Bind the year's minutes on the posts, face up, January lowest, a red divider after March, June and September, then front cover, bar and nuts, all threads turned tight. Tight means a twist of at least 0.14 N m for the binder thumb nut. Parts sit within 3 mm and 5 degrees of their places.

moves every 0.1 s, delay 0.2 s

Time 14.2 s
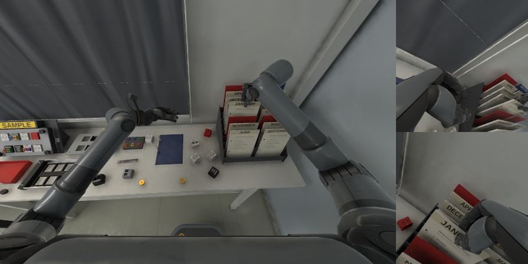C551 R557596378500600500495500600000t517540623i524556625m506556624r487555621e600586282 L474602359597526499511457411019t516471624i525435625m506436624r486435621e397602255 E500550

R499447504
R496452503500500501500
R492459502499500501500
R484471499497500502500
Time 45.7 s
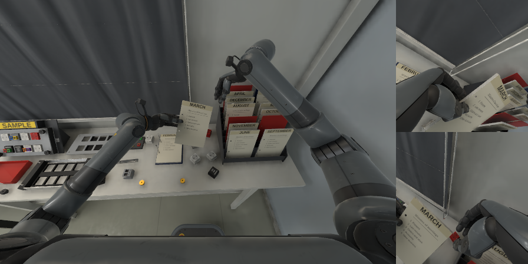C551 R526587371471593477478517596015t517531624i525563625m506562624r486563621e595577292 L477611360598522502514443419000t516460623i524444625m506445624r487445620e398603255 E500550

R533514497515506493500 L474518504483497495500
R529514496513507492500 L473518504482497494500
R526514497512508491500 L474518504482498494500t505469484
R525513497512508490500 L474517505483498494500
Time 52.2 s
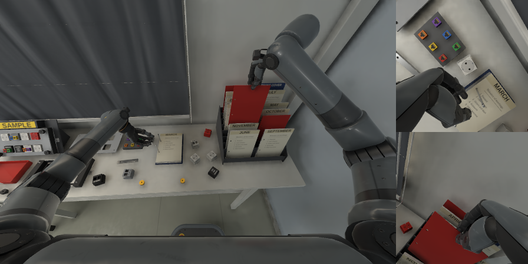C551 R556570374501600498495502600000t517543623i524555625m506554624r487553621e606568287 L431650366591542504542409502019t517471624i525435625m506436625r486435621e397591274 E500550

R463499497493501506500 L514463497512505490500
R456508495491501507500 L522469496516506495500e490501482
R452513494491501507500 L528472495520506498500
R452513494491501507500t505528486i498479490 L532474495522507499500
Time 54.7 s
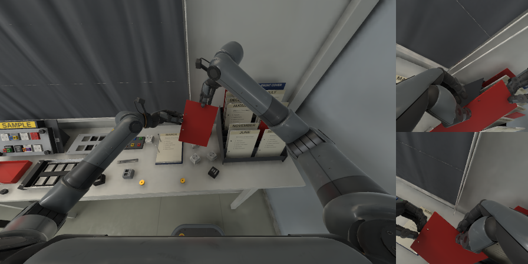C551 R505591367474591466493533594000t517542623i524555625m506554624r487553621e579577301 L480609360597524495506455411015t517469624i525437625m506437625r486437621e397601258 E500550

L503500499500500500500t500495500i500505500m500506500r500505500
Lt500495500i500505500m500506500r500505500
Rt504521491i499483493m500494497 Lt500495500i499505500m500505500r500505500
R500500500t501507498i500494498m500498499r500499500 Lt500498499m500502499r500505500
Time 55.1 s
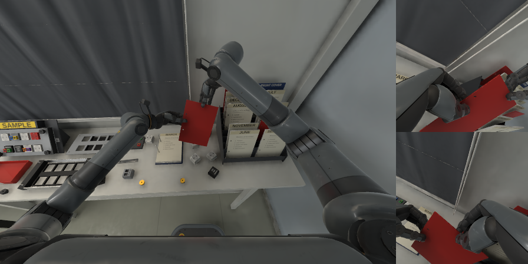C551 R505591367474591466493533594000t517542623i524555625m506554624r487552621e579577301 L484609360597524495506455411002t517462624i524443625m506445625r487443621e399602259 E500550

Rt500499500i500501500m500501500r500501500 Lt501486495i500506497m500505497r501506500
Rm500502500r500502500 Lt503474488i499511494m500508495r500504498
Rt500499500i500501500m500502500r500503500 Lt505466483i499515492m500510495r501506497
Rt500498500i500501500m500502500r500503500 Lm500510495r501507497
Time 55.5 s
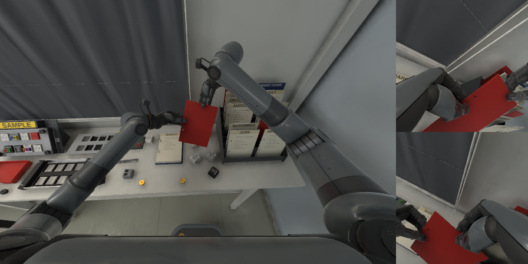C551 R505591367474591466493533594000t517540623i524557625m506555624r487553621e579577301 L484609360597524495506455411000t517461624i524447624m506447625r487448622e399602259 E500550

Rt500494500i500504499m500505500r499507500 Li499516493r500506497
Rt500492500i501505499m500506500r499507500
Ri500505498m500504500 Li499516492
hold
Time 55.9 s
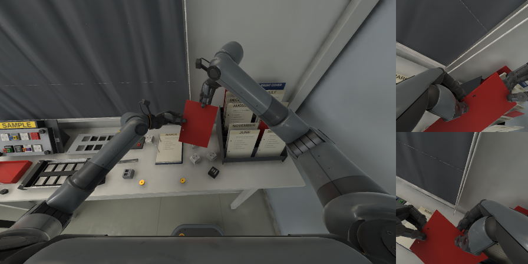C551 R505591367474591466493533594007t517537623i525561625m506559624r486559620e579577301 L484609360597524495506456411000t516459623i524447624m506447625r487448621e399602259 E500550

hold
R501497501t500499500i500499500r500501500
R502493503
R505488507
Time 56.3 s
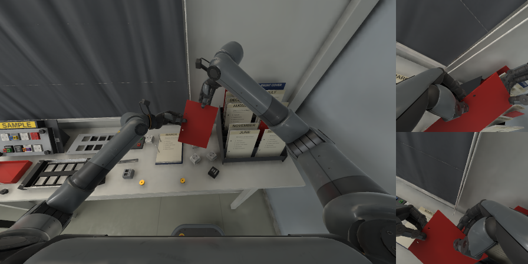C551 R505591367474591466493533594015t517532623i525565624m506562624r486562621e579577301 L484609360597524495506455411000t516459623i524447624m506447625r487449621e399602259 E500550

R509485511501500499500i500498500 L500500500
R516485515505501498500i500498501 L497502500498500500500t506469484r500503499
R523488518508501497500 L493504501495499499500
R530493520511500496500 L487508502491498498500
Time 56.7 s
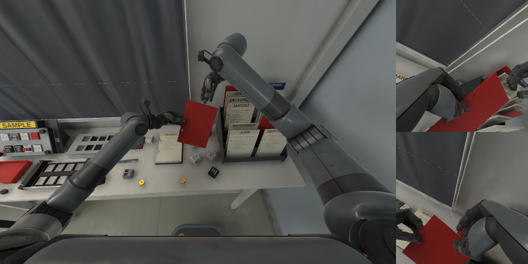C551 R508586371475591468493532595015t517532623i525564624m506562624r486563621e579574303 L484609360597524495506455411000t517459623i524446624m506448625r487450620e399602259 E500550

R535497521513500495500 L481512503488497498500
R539501523514501494500 L476516504485496497500
R541503523515501494500 L473518504483495496500
R540504523516500494500 L472519504482496496500
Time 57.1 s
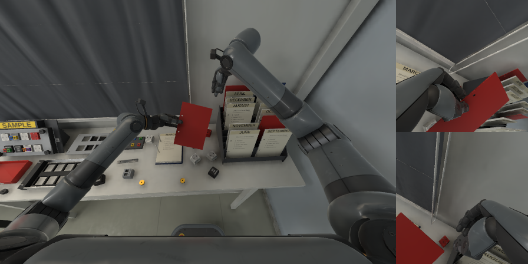C551 R522583381481597484495516599015t517532623i525562625m506562624r486563621e585572301 L477614361598520495508442419000t517459623i524446624m506448625r487449621e398601258 E500550

R540503523516500494500 L472518504482496497500
R539503522515501494500e519501486 L472518505482496497500
R538504521515501494500 L472518505482496497500
R534504519513501494500 L472518504482496497500
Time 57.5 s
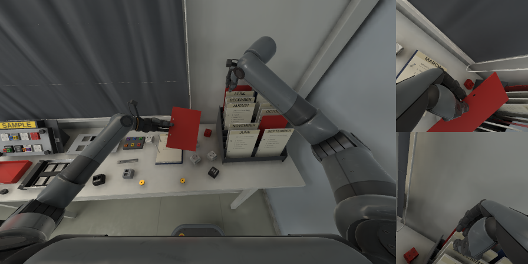C551 R540584392490599507496493600014t517532623i525562625m506562624r486563621e593573296 L465622363599514497509422438000t517459623i524446624m506448625r487449621e396599259 E500550

R528503516511501496500 L472518504482495497500
R520501511508500497500 L471518504482495496500
R512501507505500498500 L471520504482495496500
L473520504483496497500
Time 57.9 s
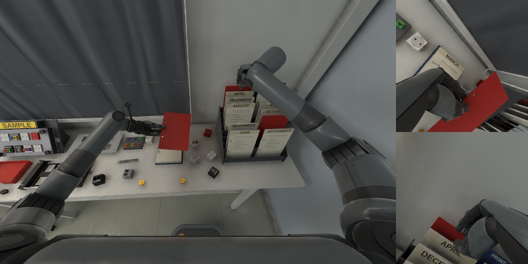C551 R554586400497597525496475597015t517531623i525562625m506562624r486563621e599574291 L452629365600508501508408462000t517459623i524446624m506448625r487449621e395597262 E500550

L477520504485497498500
R500500500 L483522503488498498500
L489524501492498499500
L495524500
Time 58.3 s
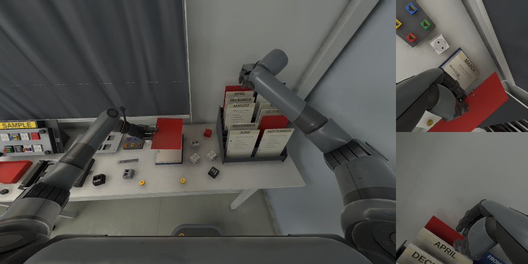C551 R556586402499596527496473596015t517531623i525562625m506562624r486563621e600575289 L441638367600504506505401486000t517459623i524446624m506448625r487449621e397595268 E500550

L499522500499500500500
L500517500
L500511500
L500506500
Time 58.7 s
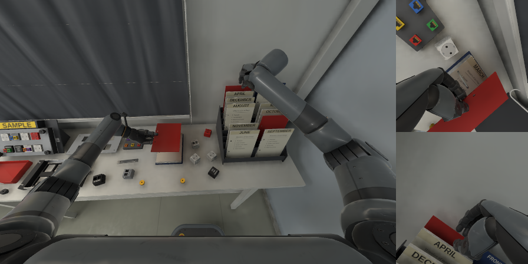C551 R556586402498596527496473596015t517531623i525562625m506562624r486563621e600575290 L439648367600503506504400491000t517459623i524446624m506448625r487449621e401596273 E500550

L500502500
hold
hold
hold
R500501500 L499501500501499499500
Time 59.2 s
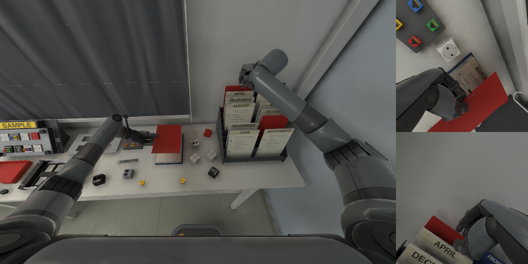C551 R556586402498596527496473596015t517531623i525562625m506562624r486563621e600575290 L439651367600504506504401491000t517459623i524446624m506448625r487449621e402596274 E500550

R500503500 L499502499502499498500
R500505500 L500504498502499498500
R501505501 L500505497502500497500
R501505501 L500505498
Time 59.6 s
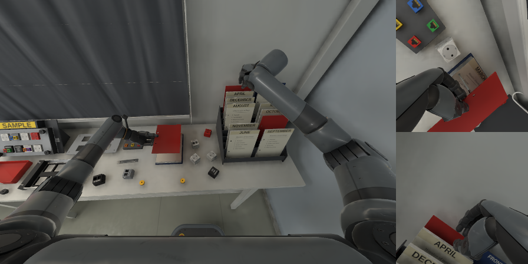C551 R556587402498596527496473596015t517531623i525562625m506562624r486563621e600575289 L439651367600502507503401489000t517459623i524446624m506448625r487449621e402597273 E500550

R500505501 L500505499
R500504501 L500505500
R500504500 L500506500
R500505500 L500505500
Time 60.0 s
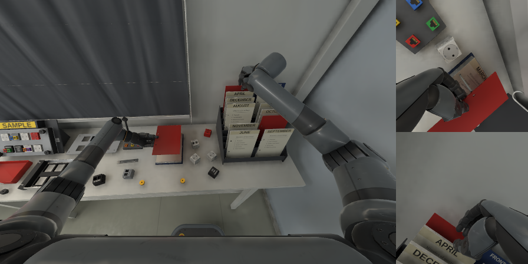C551 R556589402498596527496473596015t517531623i525562625m506562624r486563621e600576289 L439653366600500507501401488000t517459623i524446624m506448625r487449621e404598273 E500550

R500505501 L500504500
R500505501 L500503500
R500505500
R500504500
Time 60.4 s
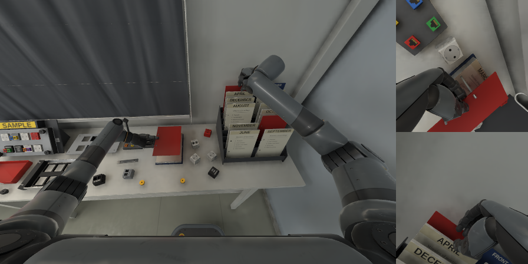C551 R556591403499596527496473596015t517531623i525562625m506562624r486563621e599577289 L439655366600500507501401488000t517459623i524446624m506448625r487449621e405598274 E500550

hold
R500500500500499499500
hold
hold
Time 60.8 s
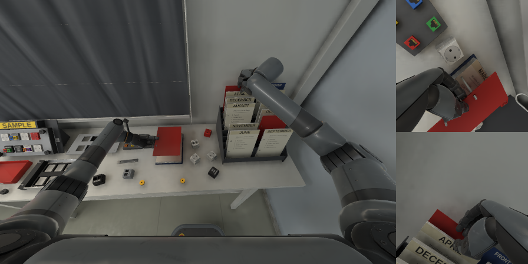C551 R556593403498596527496473596015t517531623i525562625m506562624r486563621e599577289 L439656366600500507501401488000t517459623i524446624m506448625r487449621e405598274 E500550

R501505499 L500503500500499502500
R501510498501501500500 L500506500500499505500t504477490i499513495m500508496
R500514498 L500508499500500506500t501492497i500504498m500503498r500501500
R500514498500500501500 L501508499500500507500t500501500i500499500m500499500r500499500
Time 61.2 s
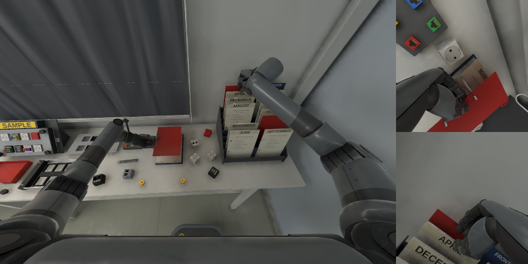C551 R556593403499596527495473596015t517531623i525562625m506562624r486563621e599578289 L439656366600501508502401488000t517459623i524446624m506448625r487449621e405598274 E500550

R501511497496500500500 L500505500499500506500t500501500i500499500r500498500
R500506497492500500500t500501501i500497500m500498501r500498500 L498502500498500505500t500501500i500498500m500498500r500497500
R499502498489500500500t500503501i499494500m500496501r500496500 L496499500495500510500t500501499i500498500m500497500r500497500
R500501498487500499500t500504500m500495500r500496500 L493499500492500517500t500505499i501494500m500493500r499493500
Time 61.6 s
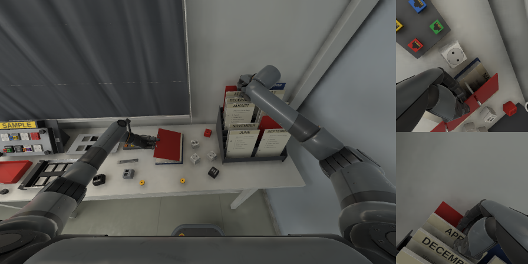C551 R556599402499597526495474597015t517531623i525562625m506562624r486563621e599580287 L439660366599511508511401488000t517462624i524445624m506446625r487449621e404598273 E500550

R500499499488500499500t500506500i499494500m500494500r500496500 L493499500492500520500t500507500i501493500m500492500r499492500
R500499499491500500500t500505500i499494500m500494500r500496500 L494501500493499521500r499492500e491488505
R500500499495500500500t500499500i500497500m500494500r500496500 L496503500495499522500i500499501m500498500
R500500499t501512496i499492497m500497498r501492500 L498505499497500522500
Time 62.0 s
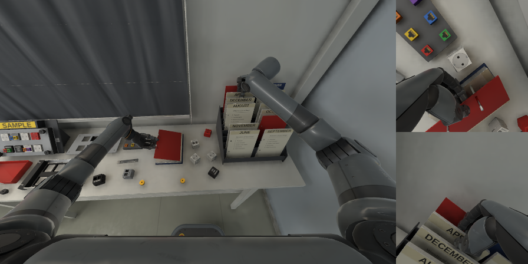C551 R556600401500600509495491600005t517535624i524557625m506557625r486559621e596575292 L436661366595532506532405497010t517466623i525439624m506440625r486442621e401595274 E500550

Rt503525489i499487493m500495495 L500507500498500521500i500501500
R500499500t505535483i499483491m500493495r500495498 L501510500499500520500
R500495500500500500500t505533484r501493497 L501511500499500517500
R500489500499500500500i498481491m500491496 L500509500499500512500
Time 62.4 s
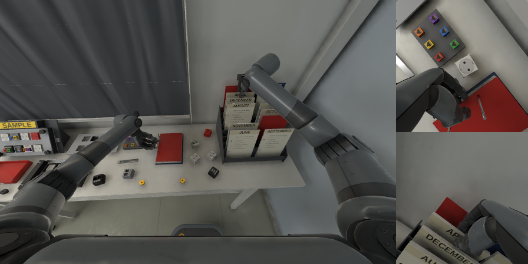C551 R556600400500600504495496600001t516536624i524554625m506554624r487554622e595574294 L434664366579561504561421503015t517469623i525438625m506437625r486437621e400592276 E500550

R500479501e501487505 L497502500500500505500
R500469501499500500500 L494494499501500497500
R499459500 L492486498501500488500
R498454500 L492482499501500482500
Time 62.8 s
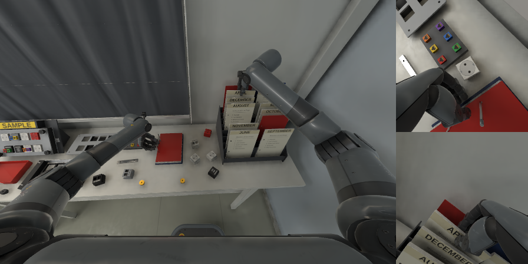C551 R556596400500600503495497600000t517538623i524555625m506554624r487553622e595572295 L434667366567574503574433503015t517469623i525438625m506437625r486437621e401592278 E500550

R499450500501500500500 L494483500501500482500
R500449500502500500500 L496486500501501484500t500502500i500498500m500498500r500498500
R501447501503500500500 L498487499500501488500
R500448500503500500500 L499485499500500491500
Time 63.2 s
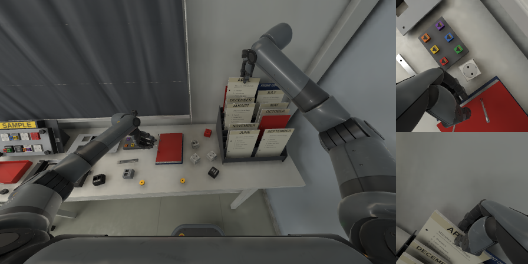C551 R556577401500600503495497600000t517538623i524555625m506554624r487552621e594563299 L431660366581558505558419502015t517469623i525438625m506438625r486437621e398591275 E500550

R496454497 L498475500500500490500
R491463494500500501500 L497465499501501487500
R482479489496500503500 L501459499504503484500
R474494483493500504500 L506459498507505484500e491495493
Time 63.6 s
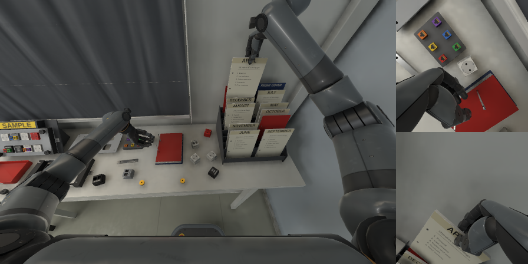C551 R555555400500600507495493600000t517538623i524555625m506554624r487552621e592554302 L431652366590544504544410502019t517471624i525436625m506436625r486435621e396590273 E500550

R467508479491500505500m500493497 L513465498511508488500e493498492
R464517476489500506500e493507503 L521471498515511491500e496502492
R462521475488500506500e492509503 L527475497518512494500
R462521475488501506500e491510503 L529477497521511495500
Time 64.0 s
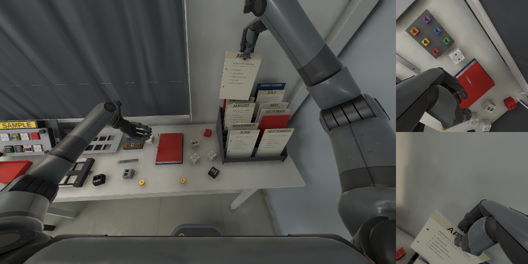C551 R545551394494600498496502600000t517538623i524555625m506554624r487552621e588552304 L434635365597524501524403490019t517471624i525436625m506436625r486435621e392588270 E500550

R462521475488501506500e488512504 L531477496522510496500
R463523475488500506500 L532476495523509496500
R465527477488500506500 L533474495524507497500
R469530479490500505500 L534475494523504498500
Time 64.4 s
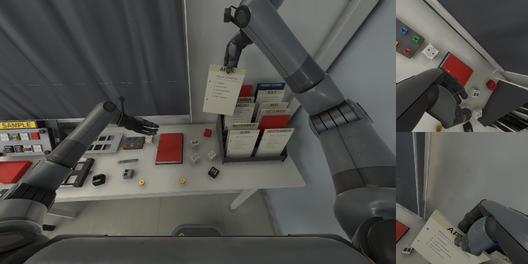C551 R528561382485597481496519598000t517538623i524555625m506553624r487552621e584557305 L446624363598518490512410459019t517471624i525436625m506436625r486435621e392590266 E500550

R473535482491500504500 L535474494524501500500
R476539484492500504500 L536474494525500502500
R480537487494500504500 L533475494522499502500
R484533489495500503500 L528478494519498502500
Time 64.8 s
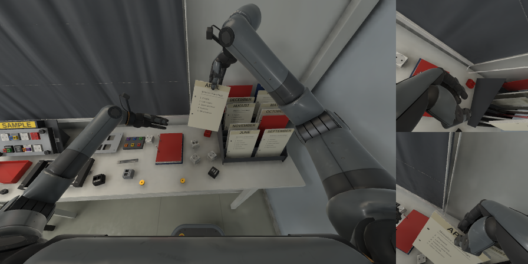C551 R514574372478592466494533594000t517538623i524555625m506553624r487552621e580565305 L461613361597520490507430429019t517471624i525436625m506436625r486435621e392595259 E500550

R489523493496500502500 L519485496513498502500
R493514495 L512491498508499501500
R497506498m500494497r500495497 L505496499
L501499499501500499500
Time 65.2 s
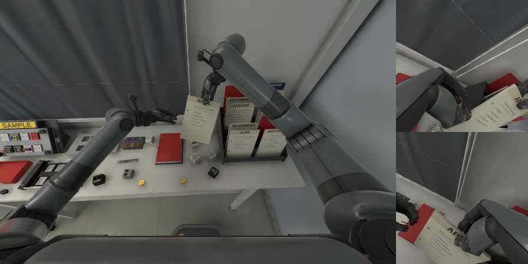C551 R506588368474588459492540591000t517538623i524555625m506553624r487551621e578574303 L473604359597526498511453412019t517471624i525436625m506436625r486435621e394598256 E500550

hold
hold
L504503502500502499500
R500499500499500500500r500497498 L510506504500504498500
